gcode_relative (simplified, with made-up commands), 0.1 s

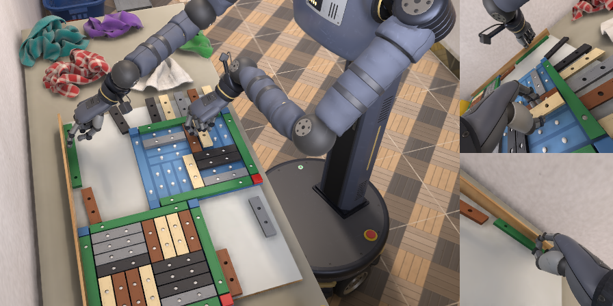R 663 -281 785, 9 -3 -100, 95 -28 10, 0, tips 33 79 94, 29 110 121, 5 40 64, -10 37 59, -22 37 57. L 394 -137 789, 6 -2 -100, -96 26 -6, 23, tips 15 -28 124, 24 -66 126, 6 -66 125, -11 -43 56, -22 -42 51. Base. Camera 909 758 1810, -38 -56 -74, -83 56 0

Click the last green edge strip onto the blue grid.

T1 G91 G1 X0.4 Y0.2 Z-6.2
T1 M100 (little) -0.3 -0.1 -1.5
T2 G91 G1 X0.1 Y-0.1 Z-2.1 A0.0 B0.0 C0.0 S8.2
T2 M100 (thumb) -0.7 1.3 0.1
T2 M100 (index) 0.0 -0.9 0.0
